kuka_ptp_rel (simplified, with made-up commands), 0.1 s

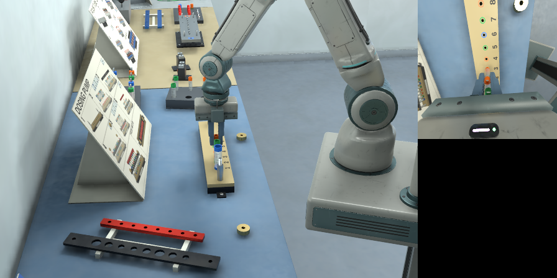R joints -11 22 -13 127 8 31 -119, 449 -3 85, 1 -1 -100, -93 -36 0, 12. Torso joints 500. Base. Camera 64 1327 844, 26 -84 -48, -96 -29 -1

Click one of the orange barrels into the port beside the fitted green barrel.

PTP_REL {A1 -0.04, A2 0.01, A3 -0.03, A4 0.00, A5 -0.04, A6 -0.01, A7 0.06}
GRIP(25.3)
